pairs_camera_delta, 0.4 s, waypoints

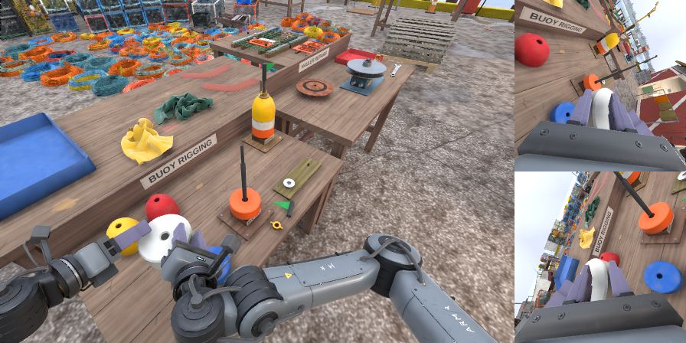R -151 137 488, -35 -35 87, 73 48 49, 33. L -261 131 493, 43 -32 84, 72 -43 -54, 33. Base. Head -16 46. Camera 1447, 0 -70 -72

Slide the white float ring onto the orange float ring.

R: position x=+20 y=-93 z=+1 rotation rx=+0.5 ry=-1.1 rz=+0.7 grip=-1 | L: position x=+33 y=-93 z=+2 rotation rx=+0.0 ry=+2.1 rz=+0.7 grip=-1 | head pan=+0.0 tilt=+0.1
